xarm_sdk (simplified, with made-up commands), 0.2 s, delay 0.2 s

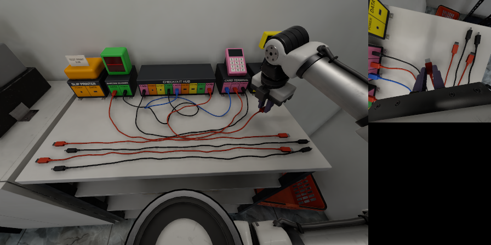R 618 -287 92, 14 -26 -95, -87 -48 0, 16. Base. Head 0 49. Camera 248 0 429, 66 0 -75, 0 -100 0
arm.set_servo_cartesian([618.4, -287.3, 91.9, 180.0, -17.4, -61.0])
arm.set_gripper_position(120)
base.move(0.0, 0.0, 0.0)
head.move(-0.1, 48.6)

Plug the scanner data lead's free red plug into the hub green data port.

arm.set_servo_cartesian([644.5, -235.3, 99.9, 180.3, -17.1, -43.1])
arm.set_gripper_position(0)
base.move(0.1, 0.0, 0.0)
head.move(-0.1, 48.5)
